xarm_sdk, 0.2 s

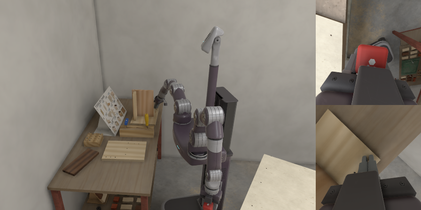R 145 -801 808, 27 -36 -89, -79 -61 1, 6. L 87 469 871, 1 1 -100, 77 -64 0, 46. Base. Camera 494 1296 1908, -15 -88 -45, -98 17 0
right.set_servo_cartesian([144.8, -801.4, 808.3, 179.7, -27.1, -52.1])
right.set_gripper_position(55)
left.set_servo_cartesian([86.6, 469.0, 870.8, -180.0, -0.6, 50.4])
left.set_gripper_position(414)
base.move(0.0, 0.0, 0.0)

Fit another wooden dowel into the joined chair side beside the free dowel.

right.set_servo_cartesian([145.5, -801.3, 803.8, 179.7, -26.7, -52.2])
right.set_gripper_position(1)
left.set_servo_cartesian([86.5, 468.7, 872.1, -180.0, -0.6, 50.4])
left.set_gripper_position(324)
